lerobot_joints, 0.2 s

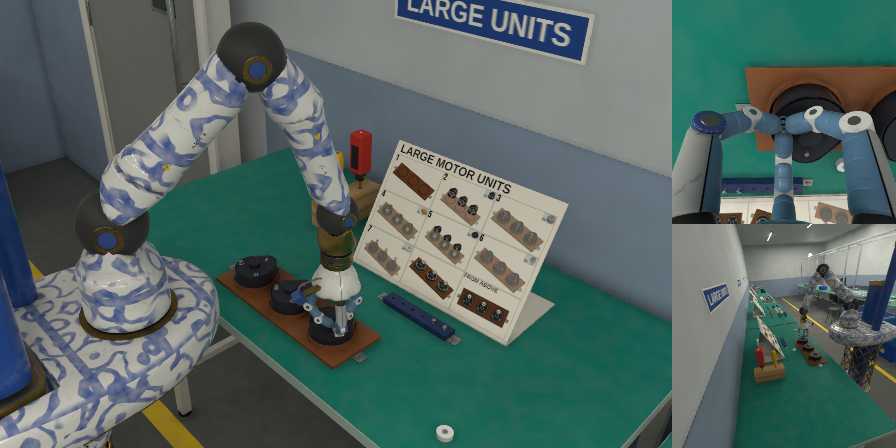R joints 36 36 11 125 -19 20 -68, 385 -160 54, -1 0 -100, 51 86 0, 7, tips 0 -12 132, 9 5 132, -10 5 132. Torso joints 588. Base. Camera -292 -869 871, 59 62 -51, 73 -69 1
{"j1.pos": 35.6, "j2.pos": 36.3, "j3.pos": 10.7, "j4.pos": 125.4, "j5.pos": -18.5, "j6.pos": 20.3, "j7.pos": -68.5, "grip.pos": 5, "thumb_x.pos": 0.0, "thumb_y.pos": -11.9, "thumb_z.pos": 132.0, "index_x.pos": 9.4, "index_y.pos": 5.1, "index_z.pos": 132.5, "middle_x.pos": -10.0, "middle_y.pos": 5.4, "middle_z.pos": 132.2, "t1.pos": 587.8, "forward.pos": 0.0, "left.pos": 0.0, "turn_left.pos": 0.0}

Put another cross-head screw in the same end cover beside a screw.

{"j1.pos": 35.4, "j2.pos": 36.8, "j3.pos": 10.4, "j4.pos": 125.4, "j5.pos": -18.7, "j6.pos": 19.8, "j7.pos": -68.3, "grip.pos": 3, "thumb_x.pos": 0.0, "thumb_y.pos": -11.4, "thumb_z.pos": 131.6, "index_x.pos": 8.6, "index_y.pos": 4.4, "index_z.pos": 132.1, "middle_x.pos": -9.1, "middle_y.pos": 4.7, "middle_z.pos": 131.9, "t1.pos": 587.8, "forward.pos": -0.1, "left.pos": -0.1, "turn_left.pos": 0.0}
